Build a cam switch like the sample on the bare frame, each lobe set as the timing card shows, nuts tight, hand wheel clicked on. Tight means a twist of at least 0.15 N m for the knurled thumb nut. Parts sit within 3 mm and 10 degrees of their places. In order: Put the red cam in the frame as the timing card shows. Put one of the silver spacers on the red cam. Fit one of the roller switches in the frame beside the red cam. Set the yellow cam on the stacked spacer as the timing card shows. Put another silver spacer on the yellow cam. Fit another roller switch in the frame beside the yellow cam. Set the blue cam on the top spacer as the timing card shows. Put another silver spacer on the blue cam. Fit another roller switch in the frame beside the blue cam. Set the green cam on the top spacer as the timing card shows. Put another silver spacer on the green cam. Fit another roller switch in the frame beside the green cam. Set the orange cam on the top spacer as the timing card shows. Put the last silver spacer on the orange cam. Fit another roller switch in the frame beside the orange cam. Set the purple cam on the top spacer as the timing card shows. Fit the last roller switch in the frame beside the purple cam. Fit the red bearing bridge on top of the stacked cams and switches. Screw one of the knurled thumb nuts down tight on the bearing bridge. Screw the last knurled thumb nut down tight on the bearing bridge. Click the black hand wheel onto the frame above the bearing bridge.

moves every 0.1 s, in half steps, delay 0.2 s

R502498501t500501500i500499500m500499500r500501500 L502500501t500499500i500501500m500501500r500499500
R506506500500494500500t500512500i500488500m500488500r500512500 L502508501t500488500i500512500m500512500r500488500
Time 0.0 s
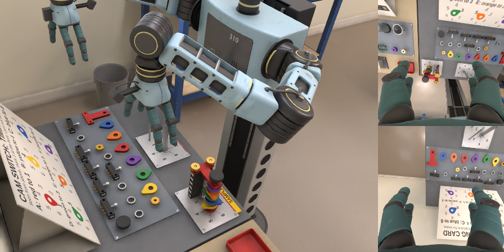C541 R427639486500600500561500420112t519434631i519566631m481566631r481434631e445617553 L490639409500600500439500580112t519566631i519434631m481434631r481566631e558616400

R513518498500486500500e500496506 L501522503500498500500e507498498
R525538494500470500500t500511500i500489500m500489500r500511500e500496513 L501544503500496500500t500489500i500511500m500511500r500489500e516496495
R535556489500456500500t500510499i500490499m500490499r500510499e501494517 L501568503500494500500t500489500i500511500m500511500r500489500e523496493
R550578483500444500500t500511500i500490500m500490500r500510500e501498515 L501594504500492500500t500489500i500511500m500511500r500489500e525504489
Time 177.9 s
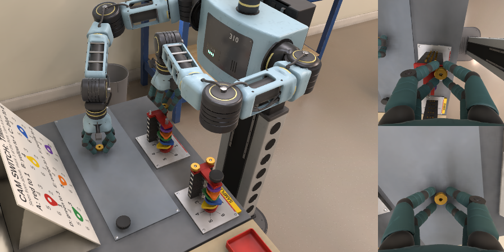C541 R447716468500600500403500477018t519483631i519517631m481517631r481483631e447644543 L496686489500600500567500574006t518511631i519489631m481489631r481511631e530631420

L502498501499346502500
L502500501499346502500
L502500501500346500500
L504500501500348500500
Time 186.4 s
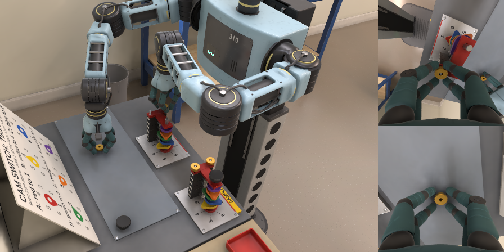C541 R447716468500600500403500477018t519483631i519517631m481517631r481483631e447644543 L496686489500600500466499406006t518511632i519489631m481489631r481511631e530633420

L504500501
L504500501500478500500
hold
hold
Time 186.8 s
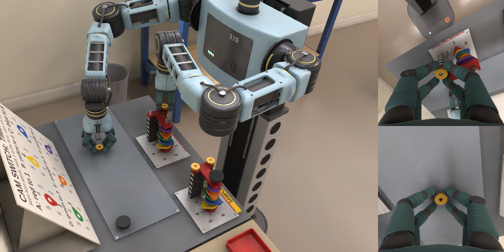C541 R447716468500600500403500477018t519483631i519517631m481517631r481483631e447644543 L496686489500600499511499401006t518511632i519489631m481489631r481511631e530633421

hold
L496498499500508500500t500494500i500505500m500505500r500495500
L492498499500522500500
L493500502500562500500t500494500i500506500m500505500
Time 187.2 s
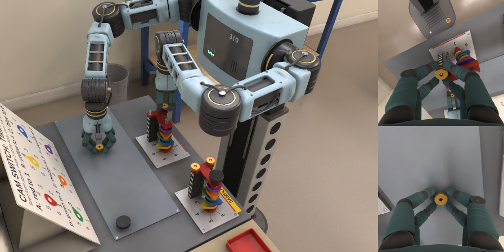C541 R447716468500600500403500477018t519483631i519517631m481517631r481483631e447644543 L496686489500600499511499401005t518510632i519489631m481490631r481510631e530633421

L499500504502604501500t500497499i500502499m500501500r500499500
L501500504502634501500t500490495i500515493m500513494r500488494
L501500504500648500500t500481489i500528483m500526484r500474484
L501500504500654500500t499477485i500534476m500533477r500467477
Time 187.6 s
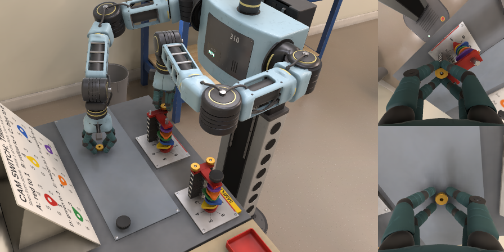C541 R447716468500600500403500476018t519483631i519517631m481517631r481483631e447644543 L496686489500600500464500407000t519505631i519492631m481494631r481507631e530633421

L503498505499656502500t499478486
L503498503499656502500t499479487m500531478
L505498504499654502500r500469479
L503498503500654500500
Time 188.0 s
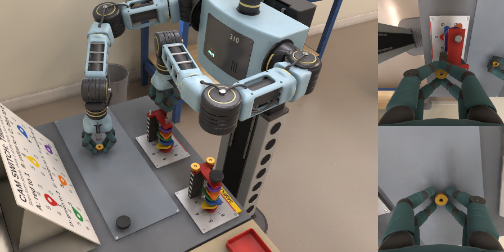C541 R447716468500600500403500476018t519483631i519517631m481517631r481483631e447644543 L496686489500600500405500468000t520503630i519493631m481495630r481505630e529632421

L504498501500654500500
L504498501500656500500
L506498502500656500500
L506498502500656500500
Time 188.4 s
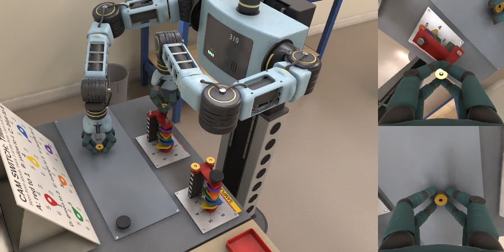C541 R447716468500600500403500477018t519483631i519517631m481517631r481483631e447644543 L496686489500600499415500553000t519503630i519493631m481495630r481505630e530632421

L506500500500656500500
L506500500502656501500
L506498500502656501500
L504498499500656500500
